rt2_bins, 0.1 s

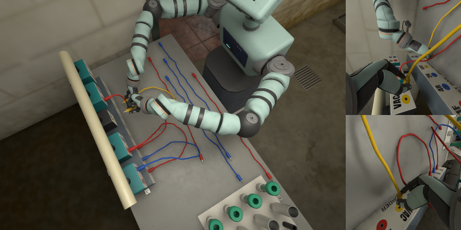R 717 -76 68, 66 -29 -69, 0 92 -39, 1, tips 11 30 103, 15 51 105, 6 37 53. L 720 45 208, 66 -7 -75, 0 100 -10, 2, tips 12 -29 104, 13 -50 105, 5 -38 53. Base. Camera 692 380 912, -15 -30 -94, -87 50 -2

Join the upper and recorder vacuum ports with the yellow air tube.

0 131 128 125 128 128 128 254 128 128 128 128 128 128 128 128 128 136 128 125 128 128 128 254 129 128 128 128 128 128 128 128 128 128 128 128
